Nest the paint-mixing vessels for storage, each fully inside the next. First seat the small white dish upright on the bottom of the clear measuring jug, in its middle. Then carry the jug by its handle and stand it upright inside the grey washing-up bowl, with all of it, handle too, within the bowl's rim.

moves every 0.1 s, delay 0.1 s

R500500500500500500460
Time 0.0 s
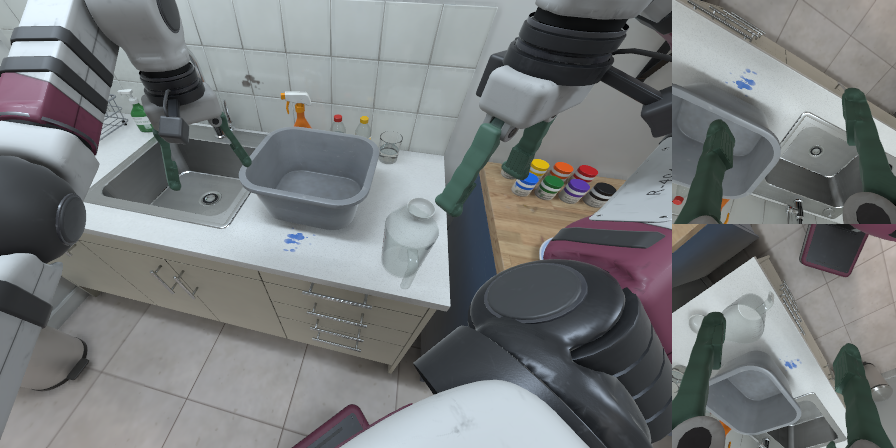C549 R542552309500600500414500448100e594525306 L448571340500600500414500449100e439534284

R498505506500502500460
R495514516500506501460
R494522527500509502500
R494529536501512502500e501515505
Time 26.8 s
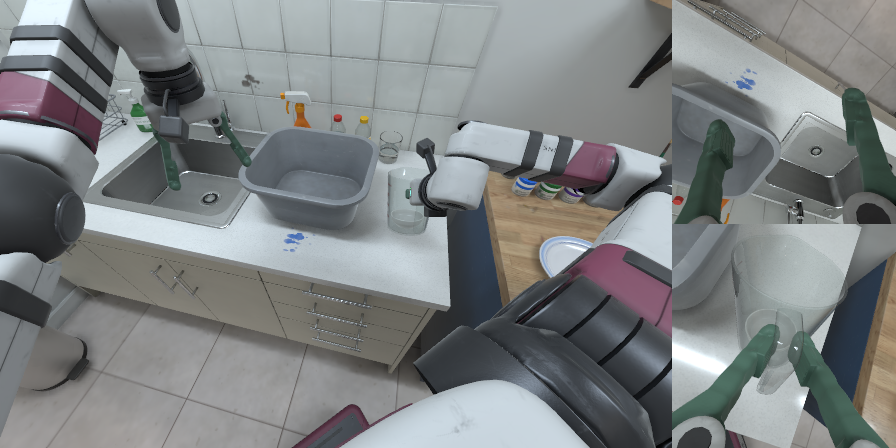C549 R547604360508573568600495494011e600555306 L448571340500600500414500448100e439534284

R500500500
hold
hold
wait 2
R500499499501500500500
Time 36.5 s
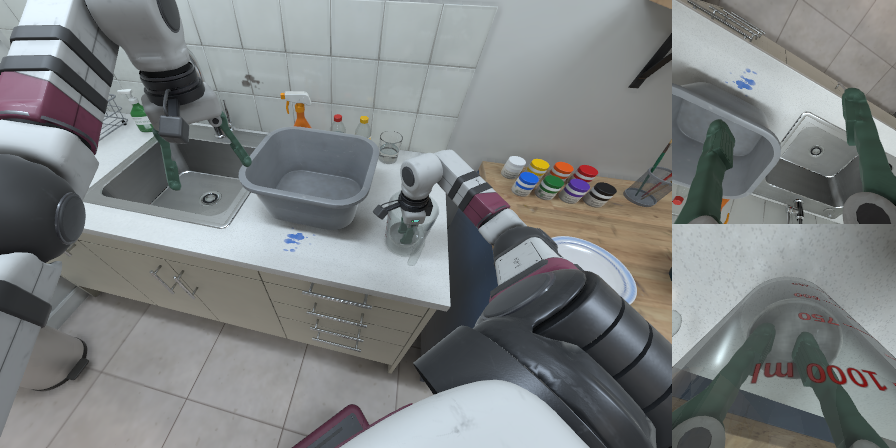C549 R547644362505600500501500600018e577591312 L448571340500600500414500448100e439534284

hold
hold
hold
hold
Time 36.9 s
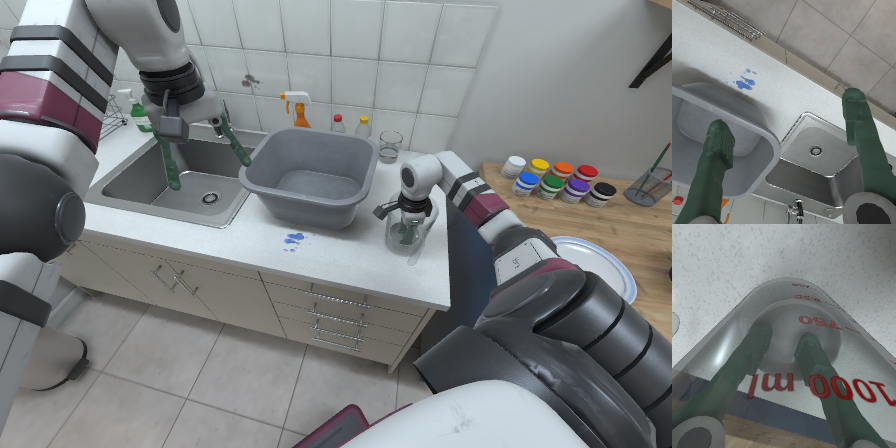C549 R547644362505600500501500600028e577591312 L448571340500600500414500448100e439534284

hold
hold
hold
hold
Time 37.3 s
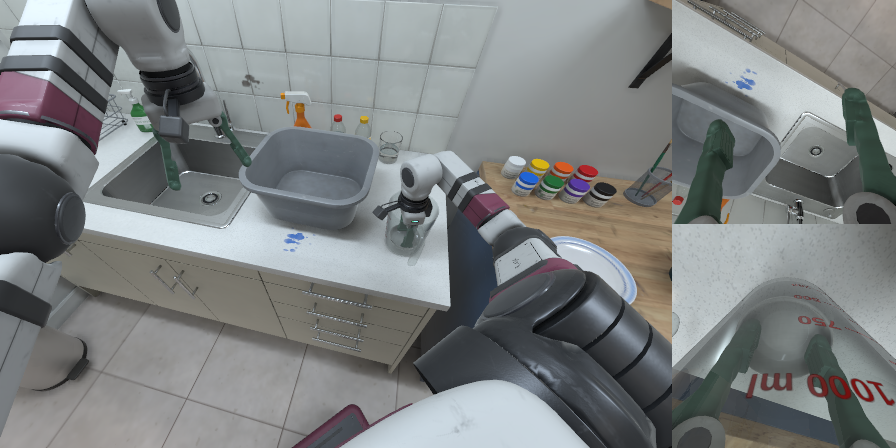C549 R547644362505600500501500600044e577591312 L448571340500600500414500448100e439534284

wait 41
R500500500500500500490
R500500500500500500490
R500500499500500500490
hold
R500500500500500500490
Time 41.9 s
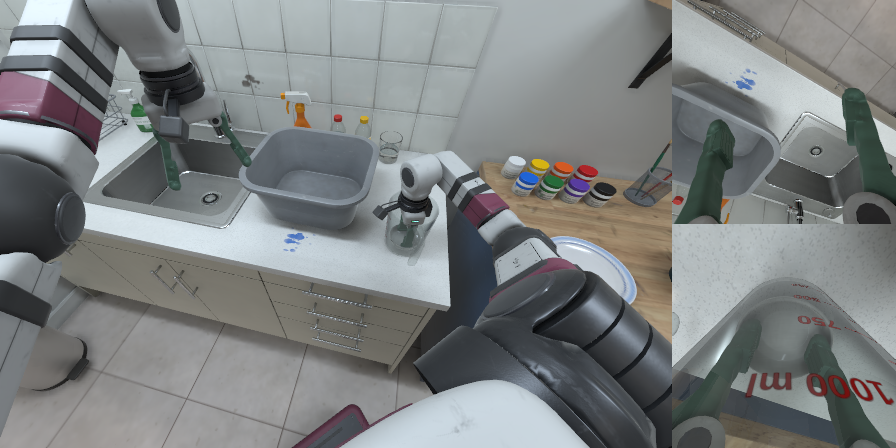C549 R547644363505600500501500600040e577591313 L448571340500600500414500448100e439534284

R500500500
hold
hold
hold
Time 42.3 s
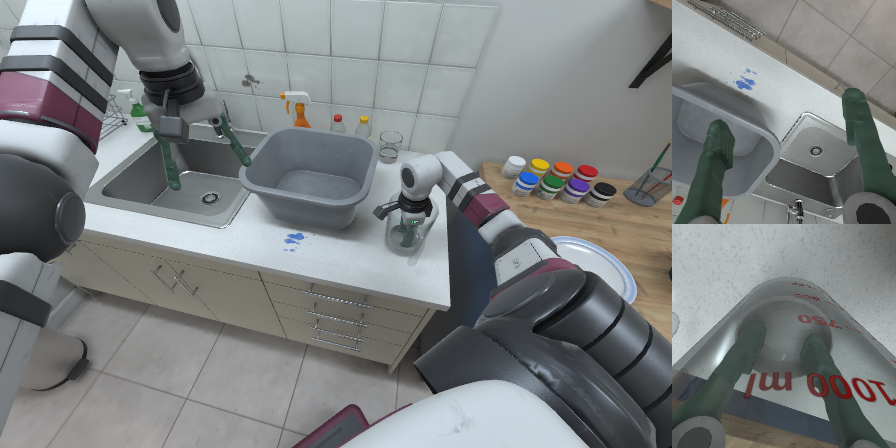C549 R547644362505600500501500600033e577591312 L448571340500600500414500448100e439534284

hold
R500493500
R500480500
R500466500
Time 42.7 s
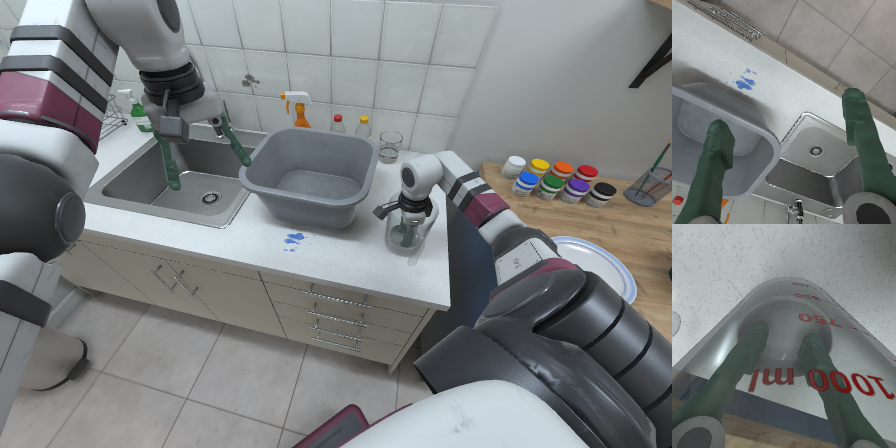C549 R547643362505600500501500600030e577590313 L448571340500600500414500448100e439534284

R500455500
R500449500501500501500
R499448500503500502500
R499456500504503503500
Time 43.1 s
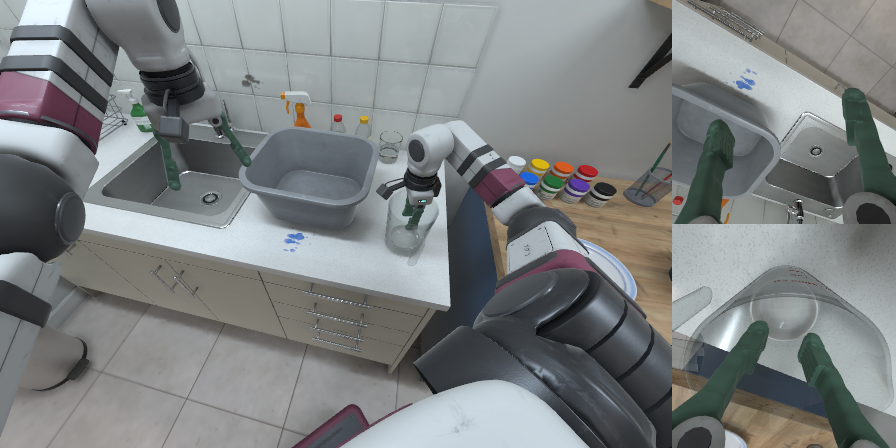C549 R547624363505600501501499600030e581580316 L448571340500600500414500448100e439534284

R500470499504509503500
R500482498504514503500
R499490497504517504500
R499493495504517504505
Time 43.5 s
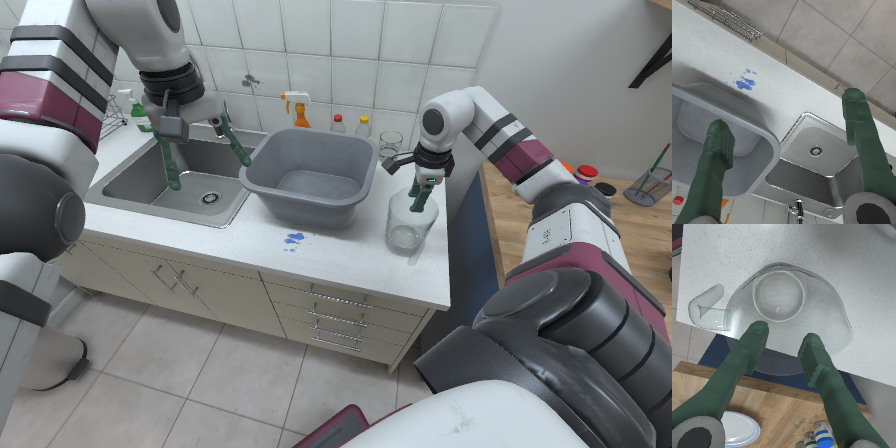C549 R547610362501600508513492599030e586571317 L448571340500600500414500448100e439534284

R499495494504517504500
R498497492504518504508
R498499491504518504500
R499499491503517504503
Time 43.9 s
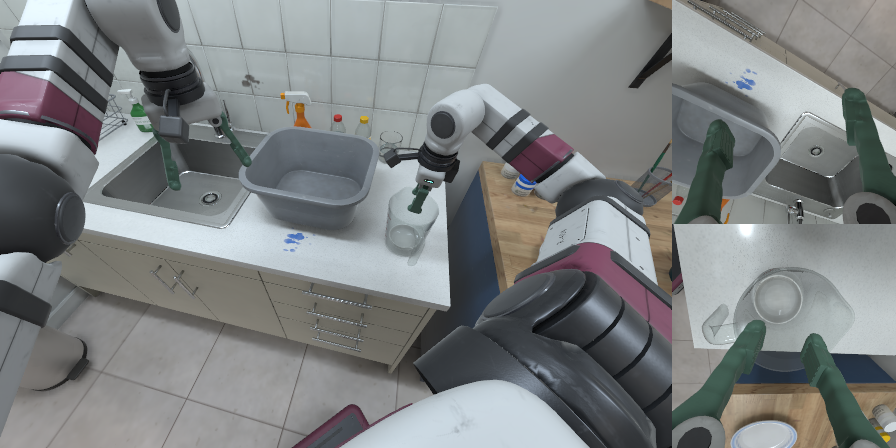C549 R546607360498599514540487591038e591566314 L448571340500600500414500448100e439534284

R499500491503517504500
R499501491504517504503
R499501490503517504500
R499501490503518504503
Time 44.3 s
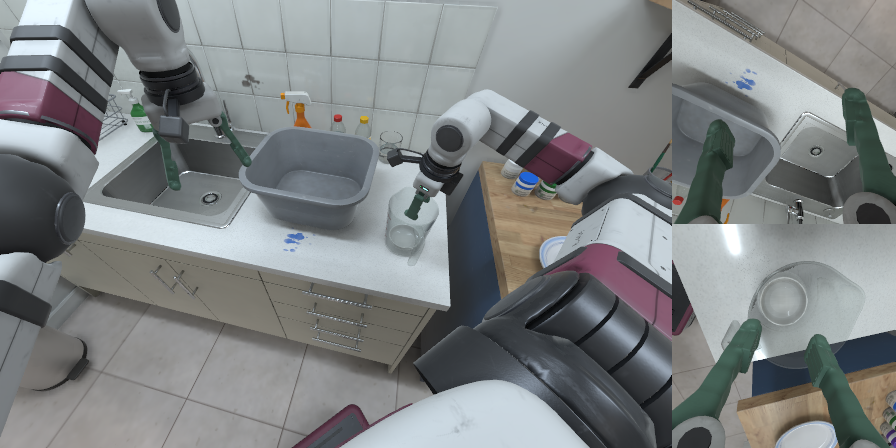C549 R546608356497598521563485576044e596561310 L448571340500600500414500448100e439534284

R499501490503518504500
R500502490503517504500
R500502490503517505500
R500502489503517505500
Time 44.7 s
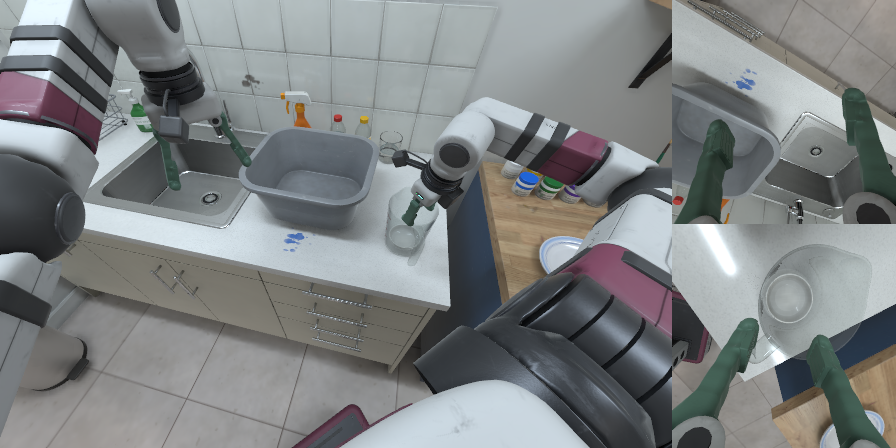C549 R546608351498596527582486556047e599556307 L448571340500600500414500448100e439534284

R501502489503517505500
R501502490503517505500
R501502490503517505500
R501502489502517505500
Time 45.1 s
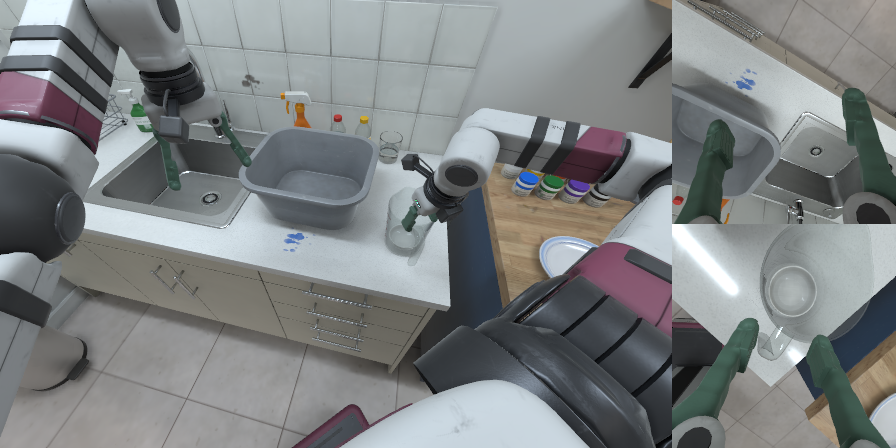C549 R546609347498595532594491532047e600549305 L448571340500600500414500448100e439534284

R502502490502517505500
R502501491502516505500
R502501492502512504500
R501501495501508502500
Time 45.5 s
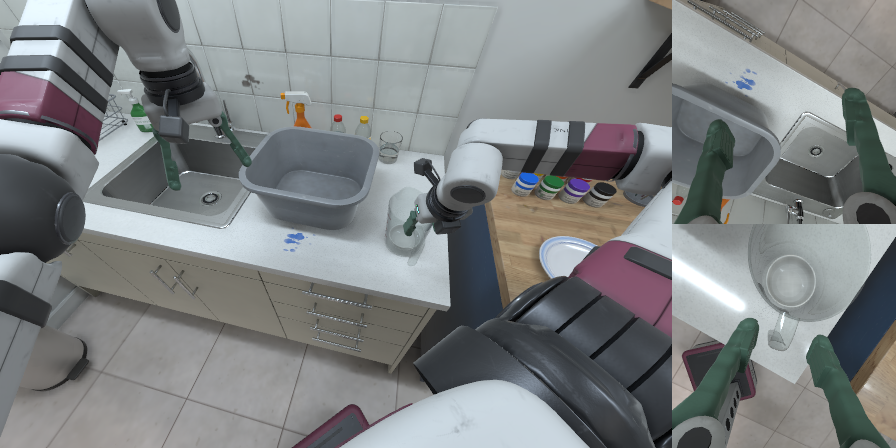C549 R546610342500593536600498507047e601543304 L448571340500600500414500448100e439534284

hold
hold
hold
hold
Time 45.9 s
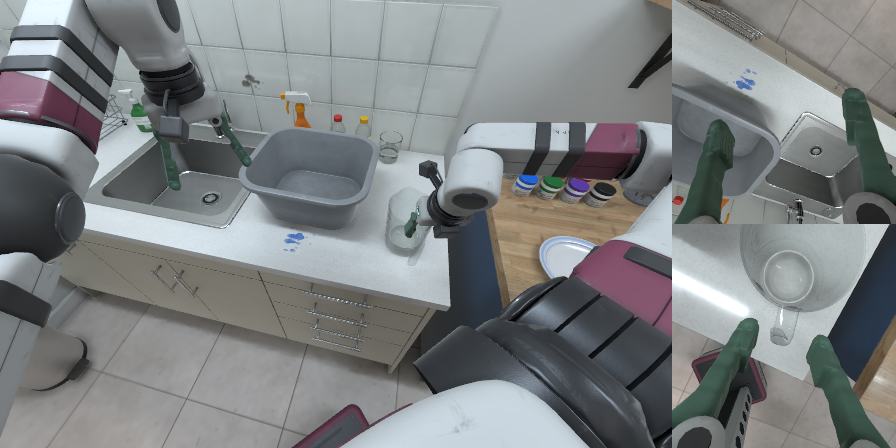C549 R547610341501593537600500499047e601542304 L448571340500600500414500448100e439534284

R500508503
R500517506
R500522508
R500522508
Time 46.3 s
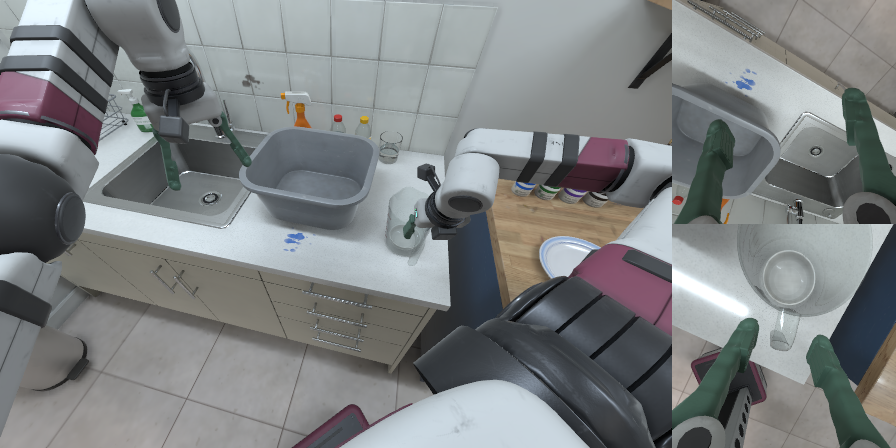C549 R547614343501593537600500500047e602551303 L448571340500600500414500448100e439534284

R500520507501500500500
R500516506
R500509502
R499502500500500500500
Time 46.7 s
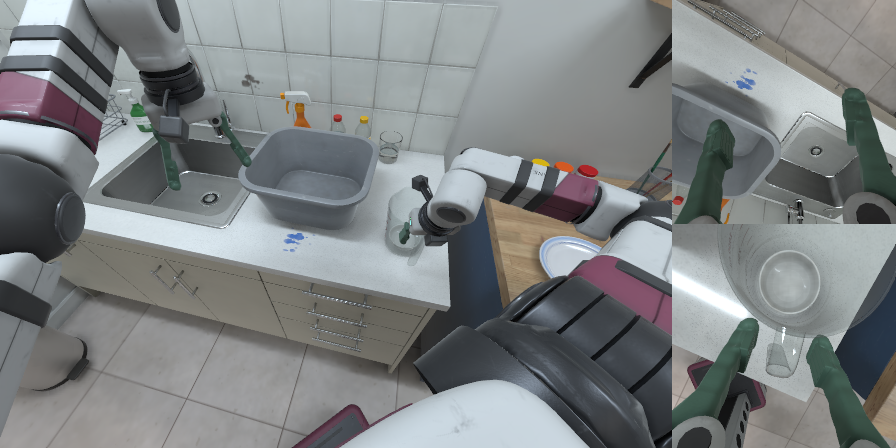C549 R547623346500593537600500500047e601566301 L448571340500600500414500448100e439534284

hold
R500500500500500500460
R500500500500500500460
R500500500500500500460
hold
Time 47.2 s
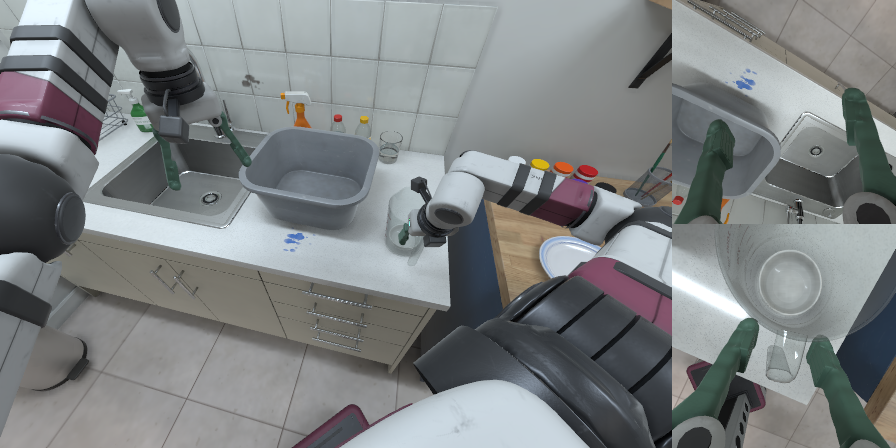C549 R547624346500593537600500500047e601567301 L448571340500600500414500448100e439534284

R500500499500500500460
R500500499500500500463
hold
hold
